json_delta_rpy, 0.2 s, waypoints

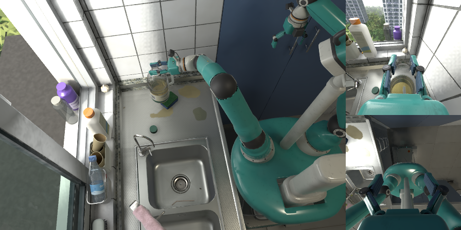R 371 20 1262, 0 0 -100, 0 -100 0, 96. L 435 599 1133, 16 96 -23, 99 -17 -1, 33. Camera -353 531 2125, 47 0 -88, -11 -99 -6

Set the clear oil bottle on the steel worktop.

{"right": {"position": {"x": -0.3, "y": -0.6, "z": 0.1}, "rotation": {"roll": 0.1, "pitch": -0.1, "yaw": 0.0}}, "left": {"position": {"x": 4.2, "y": -54.9, "z": -9.3}, "rotation": {"roll": -0.1, "pitch": -0.4, "yaw": 1.5}, "grip": 0.00}}
